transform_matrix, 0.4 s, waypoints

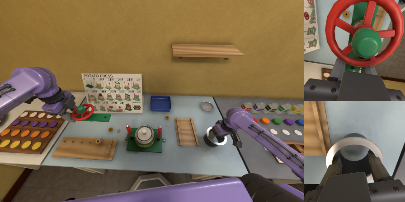R 324 -408 81, 0 0 -100, 5 -100 0, 61. L 428 328 265, 0 0 -100, -99 15 0, 35. Base. Head -6 49. Camera 129 -8 669, 66 -7 -75, -11 -99 0
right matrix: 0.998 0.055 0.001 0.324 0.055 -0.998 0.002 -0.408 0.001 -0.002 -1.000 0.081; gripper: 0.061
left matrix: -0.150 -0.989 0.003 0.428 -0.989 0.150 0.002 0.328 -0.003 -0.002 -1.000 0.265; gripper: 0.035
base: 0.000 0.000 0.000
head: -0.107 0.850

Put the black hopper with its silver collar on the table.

right matrix: 0.999 0.054 0.002 0.322 0.054 -0.999 0.000 -0.407 0.002 0.000 -1.000 0.071; gripper: 0.064
left matrix: -0.150 -0.989 0.002 0.427 -0.989 0.150 -0.007 0.328 0.007 -0.003 -1.000 0.266; gripper: 0.000
head: -0.105 0.850
